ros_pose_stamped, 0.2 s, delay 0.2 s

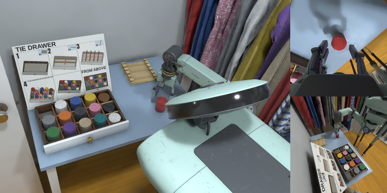R 543 -273 103, 0 0 -100, -91 -41 0, 62. Base. Camera -74 469 1056, 49 -50 -72, -61 -78 12
pose: {position: {x: 0.5430, y: -0.2726, z: 0.1026}, orientation: {x: -0.840, y: 0.543, z: 0.000, w: 0.002}}
gripper: {position: 0.0623}
base: {forward: 0.0000, left: 0.0000, turn_left: 0.000}

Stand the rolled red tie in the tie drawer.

pose: {position: {x: 0.5430, y: -0.2726, z: 0.0926}, orientation: {x: -0.840, y: 0.543, z: -0.001, w: 0.000}}
base: {forward: 0.0002, left: 0.0000, turn_left: 0.000}
